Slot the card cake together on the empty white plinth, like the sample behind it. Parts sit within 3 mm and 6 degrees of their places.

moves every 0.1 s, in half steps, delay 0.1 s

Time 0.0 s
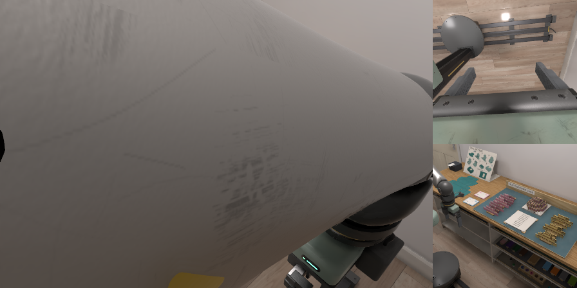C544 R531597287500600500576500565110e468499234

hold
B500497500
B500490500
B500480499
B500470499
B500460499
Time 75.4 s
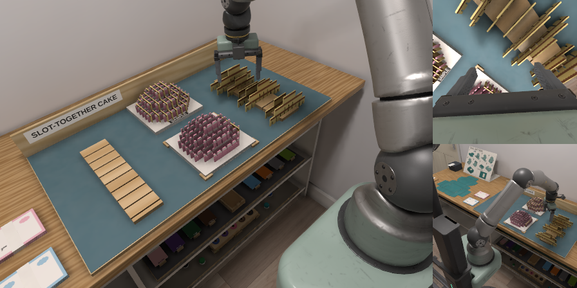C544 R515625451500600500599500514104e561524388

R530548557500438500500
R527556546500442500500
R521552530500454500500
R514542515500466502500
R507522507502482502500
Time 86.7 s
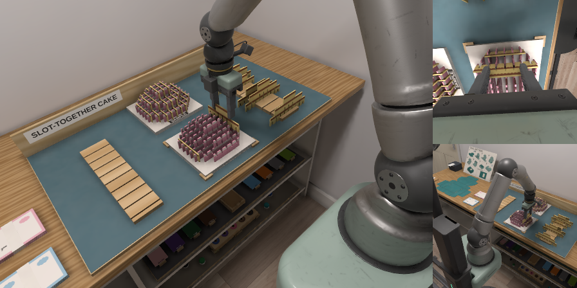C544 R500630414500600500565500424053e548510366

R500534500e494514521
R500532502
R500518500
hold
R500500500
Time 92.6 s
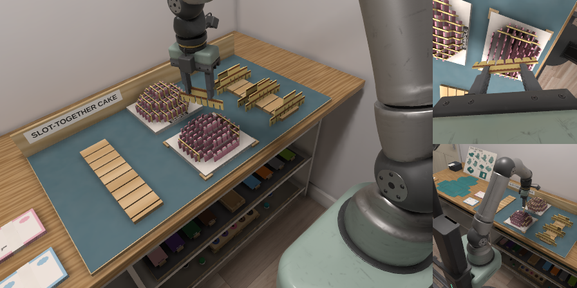C544 R485612408501600501586500450053e549509363

R463546433498550502500
R480548464500534502500
R492542485500516500500e485512514
R500524498500506500500
hold
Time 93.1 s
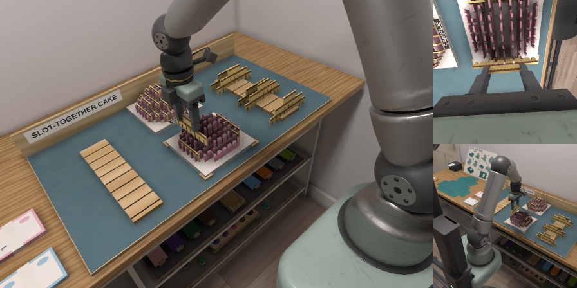C544 R478623395500600500565500424053e542510360

hold
hold
R498504500
R498510500
R500528502
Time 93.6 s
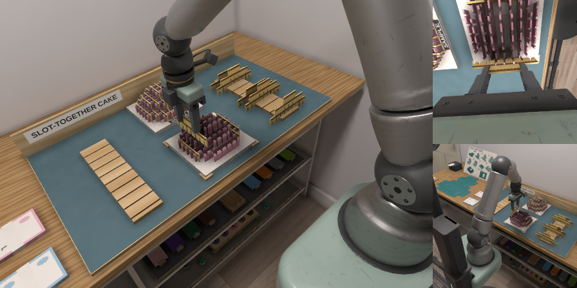C544 R478624395500600500565500424053e541510361

R502544500
R500544500
R500538500
R500534500
R500532500
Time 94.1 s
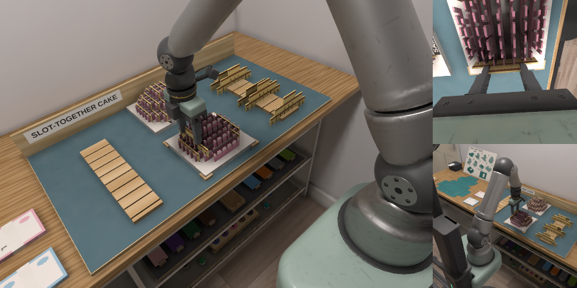C544 R478634395500600500565500424053e537514364

R500520500
hold
hold
R500500500500500500510
R500500500500500500509
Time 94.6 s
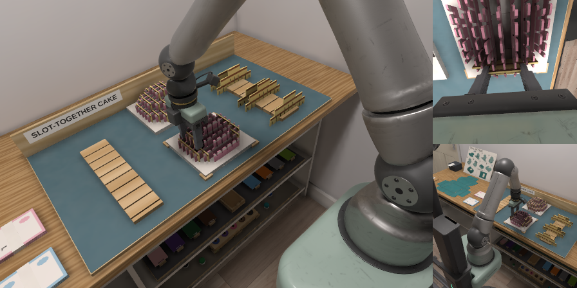C544 R478638395500600500565500424053e535515366

hold
R500500500
R500486500
R500462500
R505438508500494500500
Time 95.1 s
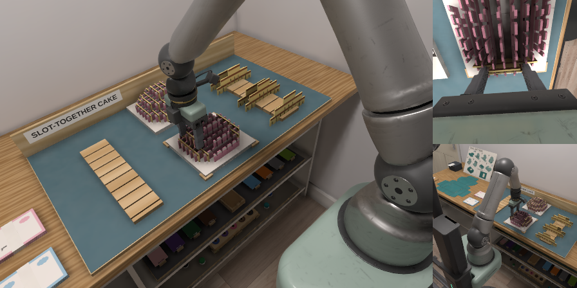C544 R478635395500600500565500424062e536515365

R514426521500482500500
R530438543500466500500
R547464572500450500500e547496526
R559486591500440500500
R566500596500438500500
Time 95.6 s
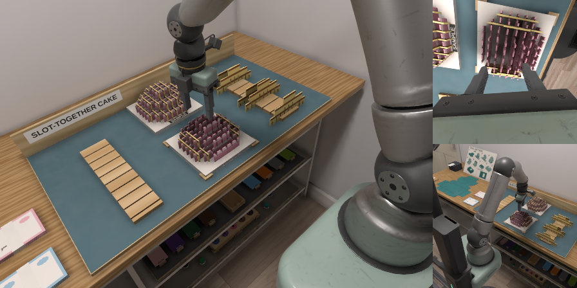C544 R486621408500600500585500448062e546510364

R565506592500438500540
R567512592500438498540
R567516592500438500528
R567520590500440500500e548536558
R569524590500438500500
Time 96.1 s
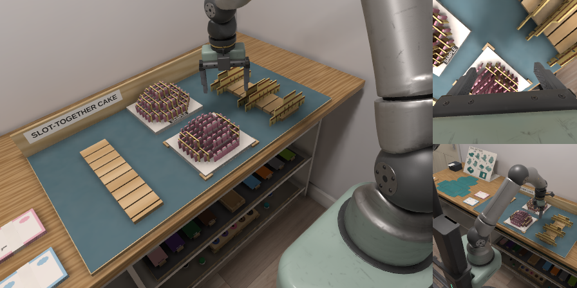C544 R505623434500600500600500505104e557516378

R569526588500438500500
R564528578502442500500
R557530567502450500500
R549528553500458500500
R536522537500470500500
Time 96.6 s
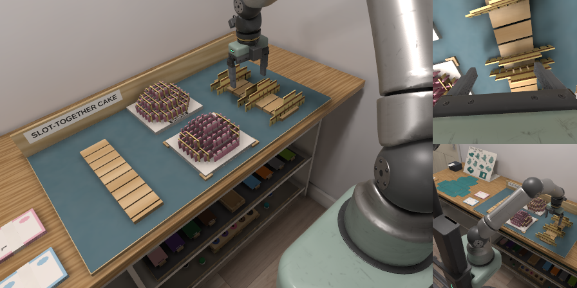C544 R523632457500600499581500559104e571529394

R522514520502482500500
R509506507
hold
hold
R500522500
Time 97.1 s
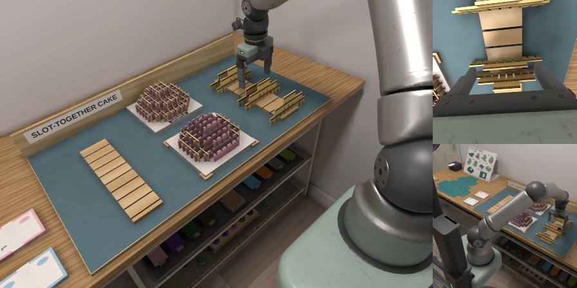C544 R526634459500600500576500565104e573531395

R500544500
R500538500
R500520500500500500480
hold
hold
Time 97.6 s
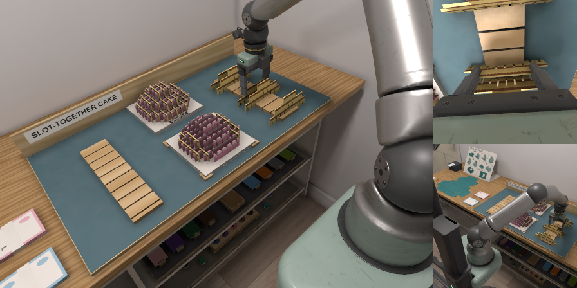C544 R526641459500600500576500565089e572534398

hold
R498498500500500500494
R498472500e509490493
R500440500500502500500
R500418496500514500500
R495414488500528500500
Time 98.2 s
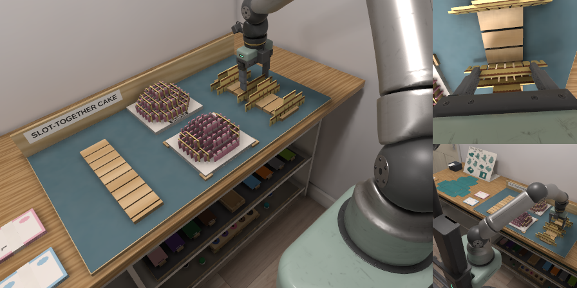C544 R526634459500600500577500564089e573531396

R483422470500544500500
R473436450500556500500
R466454435498560500500
R463470427498562500500
R458484424500562500500e475464450
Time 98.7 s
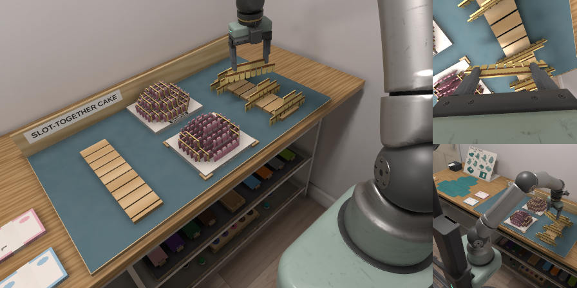C544 R521615449500600500597500526089e569518382

R456492424500560500500
R456500424498560500500
R452506424498562500500
R453512426500562500500
R453520428500560500500
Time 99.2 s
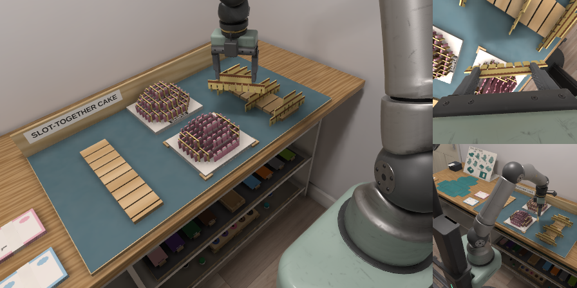C544 R509613428500600500594500467089e561509369

R454526436500558500500
R457532448500552500500
R470534465500534500500
R484530483500518500500
R496518496
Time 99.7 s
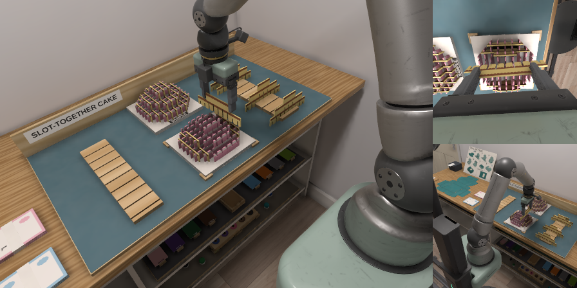C544 R497621412500600500568500426089e552508364

hold
hold
R500498500
hold
R500502500
R500510500
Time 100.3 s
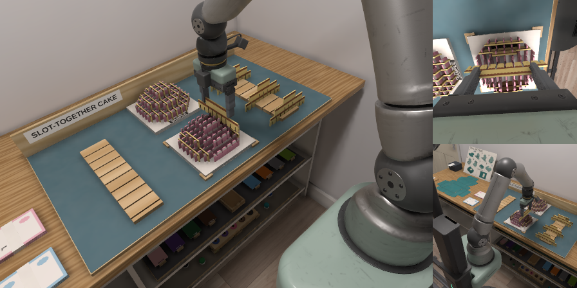C544 R497623411500600500565500424089e551509365

R500528500e498510518
R500544500
R500544500
R498538498
R500536500
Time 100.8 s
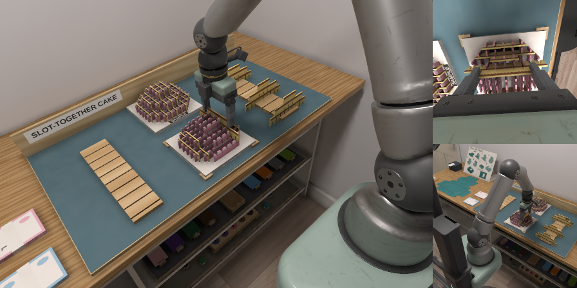C544 R497632411500600500565500424089e549512369

R500532500
R500518500
hold
hold
R500500500500500500510
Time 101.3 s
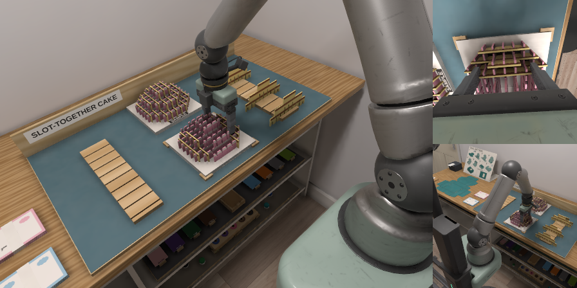C544 R497638411500600500565500424089e547514372

R500500500500500500509
hold
hold
R500486500
R500462500
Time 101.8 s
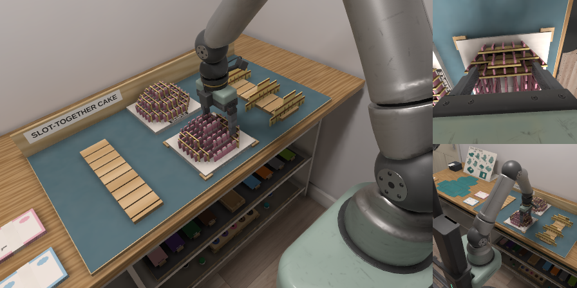C544 R497636411500600500565500424098e547514371

R502444518500488500500
R507442554500462500500
R513452587500444500500
R514464605500436500500e530530555
R513478613498434500506
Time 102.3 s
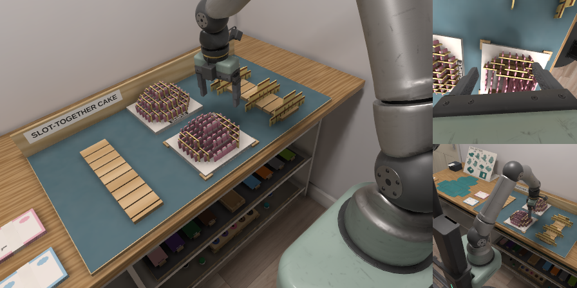C544 R498623425500600500586500448098e552513372

R516486619500434500500
R516494619500434500500
R513500617500432500500
R516508619502432500500
R513516617502434502500
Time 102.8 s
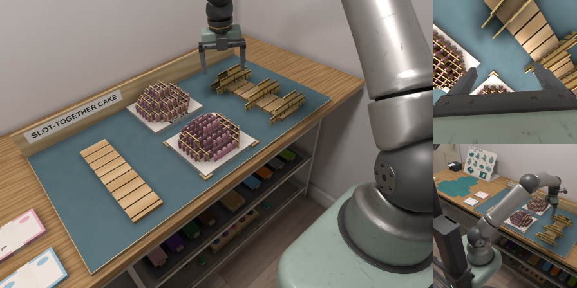C544 R503621461500600500598500517104e557533396

R513528609500438502500
R511542593500442500500
R507546568502452500500
R504544538502464500500
R499532514502478500500
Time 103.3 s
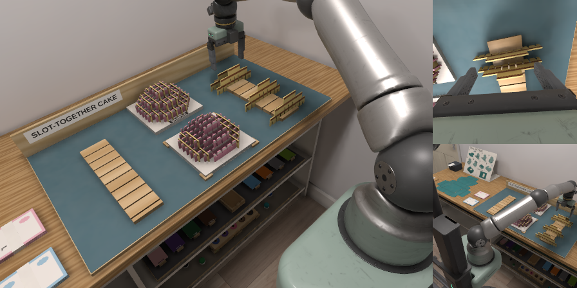C544 R505631483500600499580501560104e554554407

R498514504
R498502502502498500500
hold
hold
R500522500
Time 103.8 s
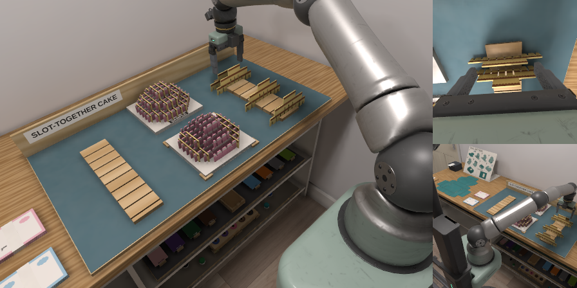C544 R505634484500600500576500565104e553558409

R500542500
R500538500e505520508
R500520500500500500480
hold
R500502500
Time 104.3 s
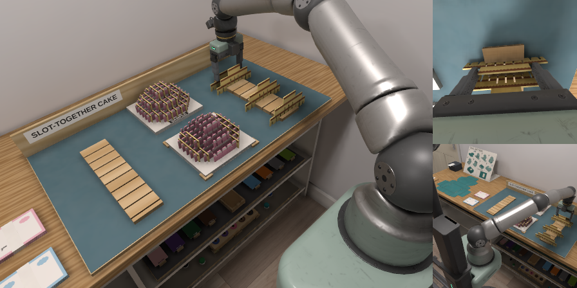C544 R505641484500600500576500565089e553562410

hold
R500496500
R500470500500500500494
R498438498
R494412484
R491404465500504500500
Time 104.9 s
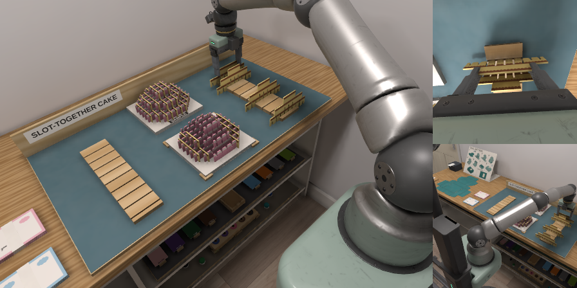C544 R505634484500600500576500565089e553558409

R481414432500526500500
R473436404498550500500
R469456388498562500500e512406439
R467468385498564500500e506414435
R466474383500566500500e495422430
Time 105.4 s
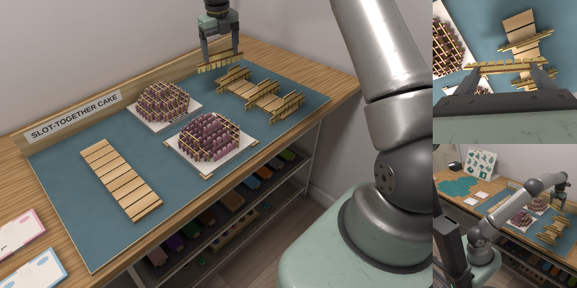C544 R499614463500600500593500537089e556534396

R464480381500566500500
R464484379498566500500
R466486381498566500500
R466490381500566500500
R466494381500566500500
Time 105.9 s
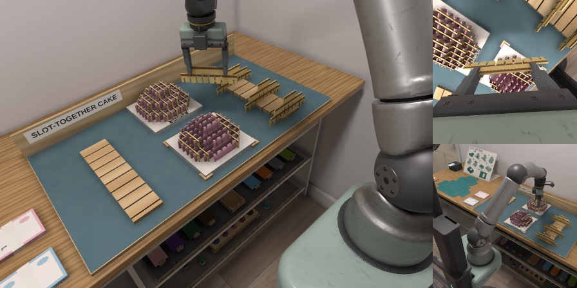C544 R490608430500600500597500475089e553515375

R464500381498566500500
R467508387498562500500
R478538422500544500500e486494479
R488566463500524500500e481510512
R495570488
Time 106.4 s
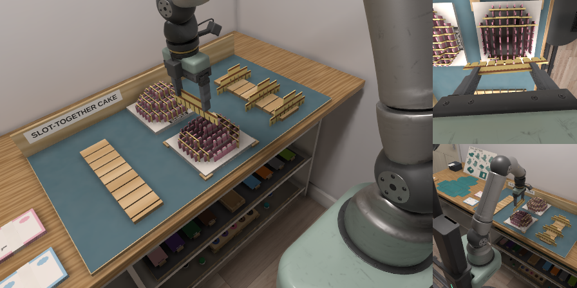C544 R482611400500600501568500427089e549507359

R498552496
R502528500
hold
R500500500
hold
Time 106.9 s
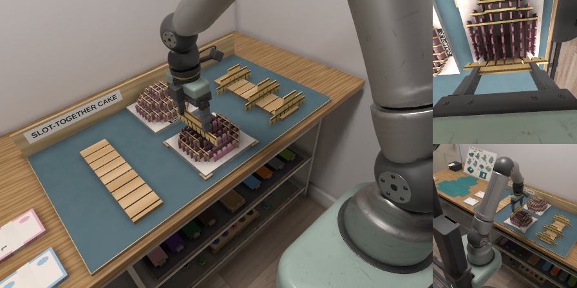C544 R482623398500600500565500424089e545510363

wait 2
R500502500
R500510500
R500528500
R500544500
R502544500
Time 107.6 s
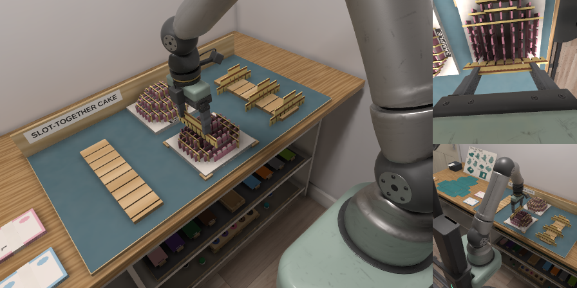C544 R481626398500600500565500424089e544511364

R502538500
R500534500
R500532500
R500518500
R500506500
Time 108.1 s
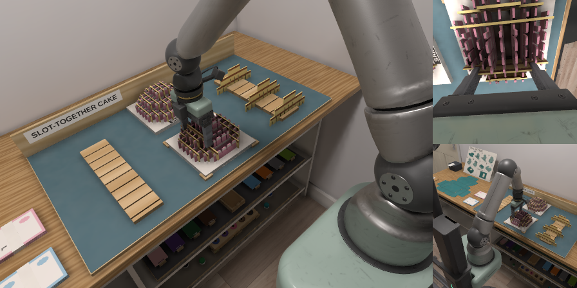C544 R482637398500600500565500424089e539515368

hold
hold
R500500500500500500510
R500500500500500500509
hold
hold
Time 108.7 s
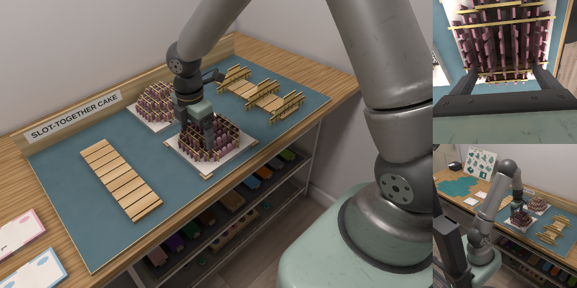C544 R482638398500600500565500424098e539515369

R500486500
R500460500
R508440503500494500500e534476483
R525432512500482500500
R550440523500466500500
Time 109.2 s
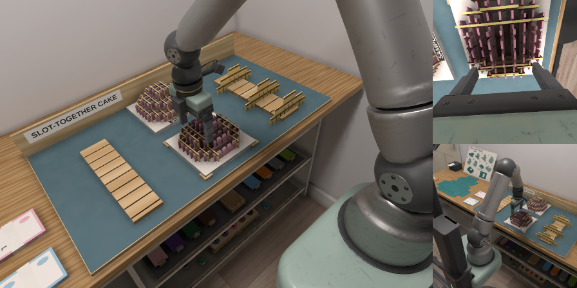C544 R482630398500600500567500426098e543512366

R575456531500450500500
R592472539498442500500
R597480543498440500500
R597486545500438500470
R597490545500438500500
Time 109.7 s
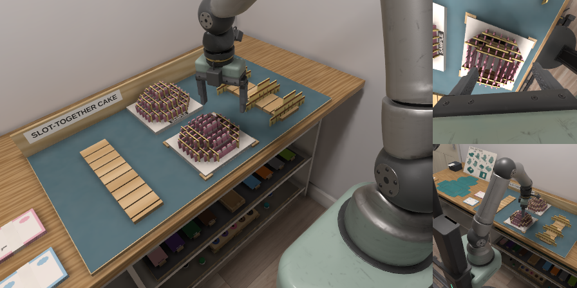C544 R503618408500600500593500463098e559506362

R597496547500438498500e551498503
R595502549500440498500e551502509
R595510549500440500500e550506515
R593518549500438500500e548510521
R585526548500442500500e547516530
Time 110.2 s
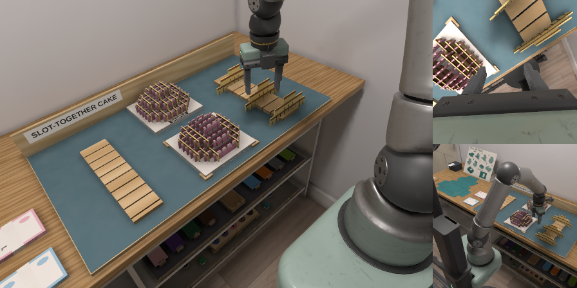C544 R530618421500600500598500521068e574505363

R571532543502448500500e544522534
R556534535502456498500
R539532524500468498500
R520522516500480500500
R507510507
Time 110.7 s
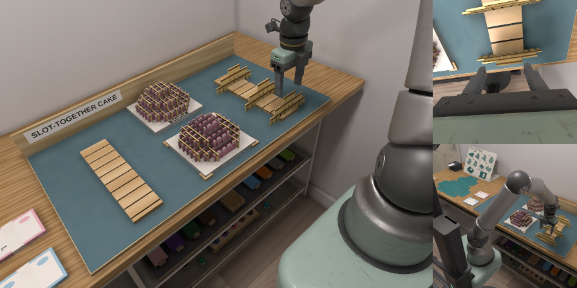C544 R548626432500600500578500562068e584511372

hold
hold
hold
R500522500
R500542500
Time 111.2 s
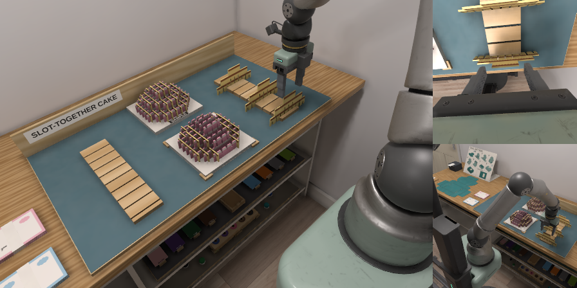C544 R549629433500600500576500565068e585512374

R500538500
R500520500500500500480
hold
R500502500
hold
R500496500
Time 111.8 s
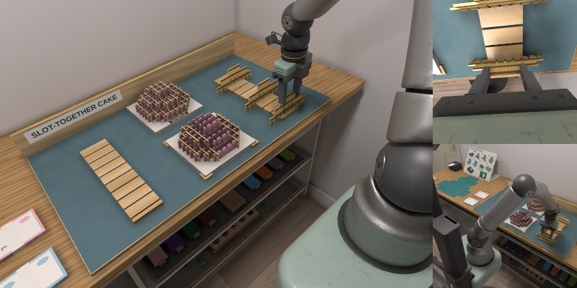C544 R549635433500600500576500565053e585515377

R500470500500500500493
R496440498500504500504
R483420492500528500500
R463412488500554500500
R440420480500566500500e461470454
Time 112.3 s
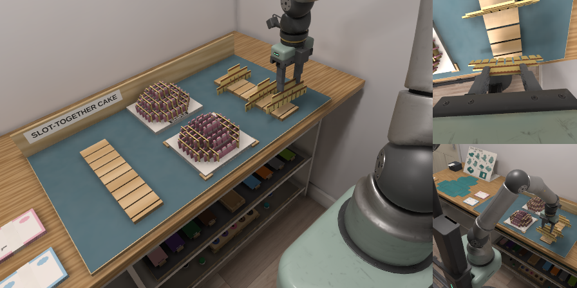C544 R546621432500600500585500553053e583510370

R423436471500566500500e460480464
R413452468498566500500
R406462465498566500500
R404474463500566500500
R404482459500568500500
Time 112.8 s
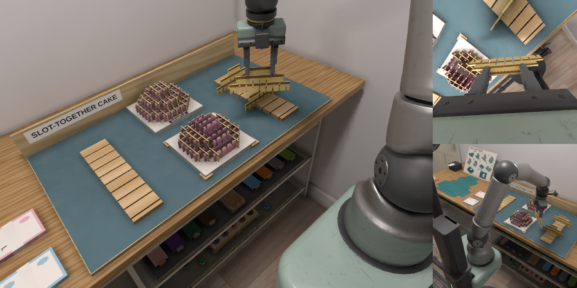C544 R523606423500600500600500491053e571504360

R403492457500568500500
R403500457500566500500
R411514456500562502500
R423524457500558502500
R451530471500540500500e475510512
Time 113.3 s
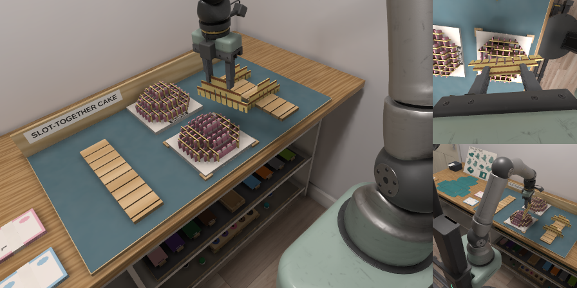C544 R498606411500600500576500435053e559504359

R476530484500520500500e487508515
R493520495500510500500
hold
hold
hold
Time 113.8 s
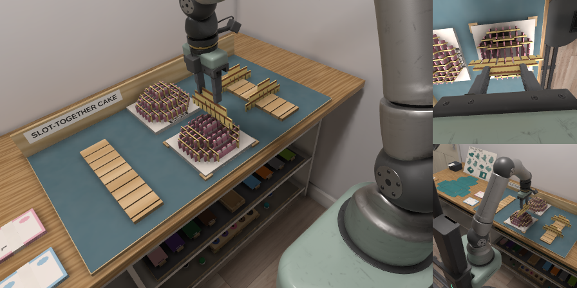C544 R493611408500600500565500424053e555506361

hold
R500502500
R502508500
R502522500
R500534500
R500540500
R500540500
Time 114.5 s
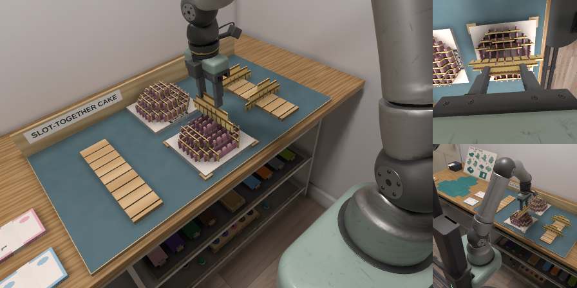C544 R493616408501600500565499424053e554507363

R500536500
R500532500
R500532500
R500532500
R500530500
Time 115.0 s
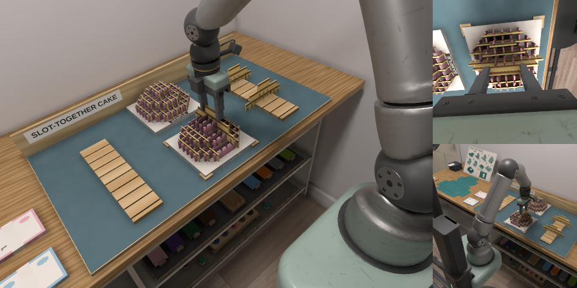C544 R493626408501600500565500424053e551511368

R500528500
R500518500
R500506500
hold
hold
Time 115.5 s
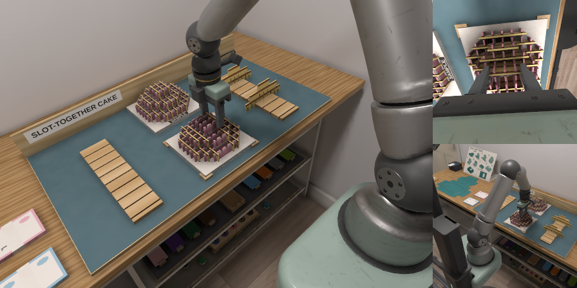C544 R493631408500600500565500424053e549513370

R500500500500500500510
R500500500500500500509
hold
hold
R500486500
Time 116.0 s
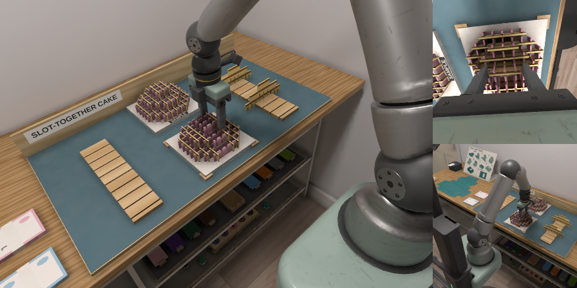C544 R493632408500600500565500424062e549513370

R500460500
R511450513500484500500e529486487
R532458537500460500500e543494504
R548472558500444500500
R554484563500438500500
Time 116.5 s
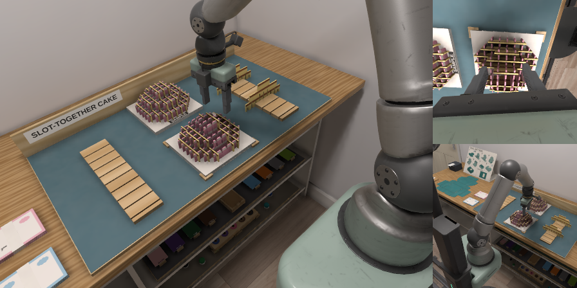C544 R497622413500600500579500439062e555510368

R557492567500436500506
R557496567498436500500
R557500565500436500500
R557504565500436500500
R556508563500436500500e546526540
